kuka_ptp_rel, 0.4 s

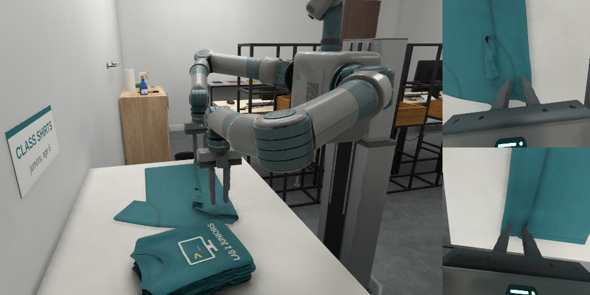R joints 102 49 -121 129 -98 68 -11, 463 -249 38, 0 0 -100, 100 -1 0, 30. L joints 82 35 -95 124 -101 86 -1, 476 123 40, 0 0 -100, -100 0 0, 30. Torso joints 627. Base. Camera 680 928 489, -24 -92 -32, -97 25 0

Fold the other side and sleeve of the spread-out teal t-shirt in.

R: PTP_REL {A1 1.04, A2 -1.34, A3 1.14, A4 -6.20, A5 4.25, A6 0.44, A7 -5.83}
L: PTP_REL {A1 1.49, A2 -2.23, A3 1.58, A4 -9.19, A5 2.83, A6 0.47, A7 -7.19}
